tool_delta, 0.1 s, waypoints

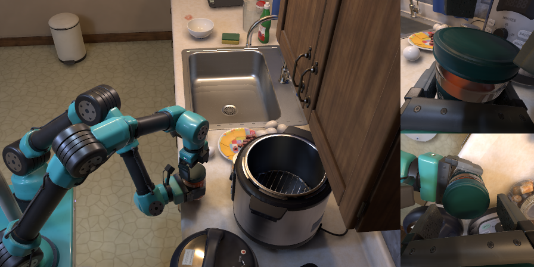R -25 1125 982, 0 100 0, 60 0 80, 94. L -20 1211 984, 90 3 44, 44 -1 -90, 82. Camera 1291, 0 70 71, 100 0 0

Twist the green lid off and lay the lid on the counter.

R501498525499501500500 L501500500499500501490
